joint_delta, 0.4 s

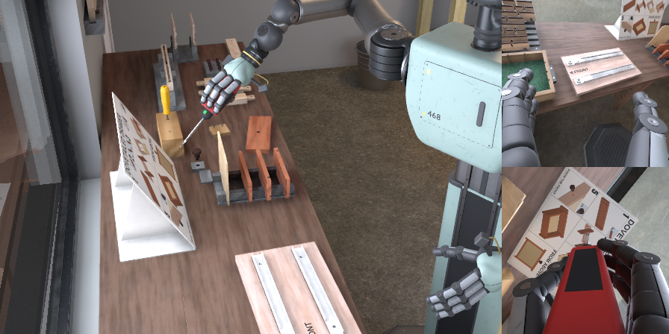R joints 87 131 -78 132 -50 -4 74, 370 -582 337, 72 -15 -68, 68 38 63, 36, tips 0 -25 144, 23 24 147, 0 29 146, -23 27 146. L joints -16 47 23 138 -67 2 157, 416 181 252, 46 -75 -48, -82 -57 11, 126, tips 0 76 145, 23 -74 147, 0 -74 147, -23 -74 147. Torso joints 786. Base. Camera 1379 707 1204, -55 -63 -55, -74 67 -2

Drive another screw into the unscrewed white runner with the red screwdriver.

R499497503500498500502485t500530486i500481494m500489497r500481495 L501500499497500500499500 B500500500
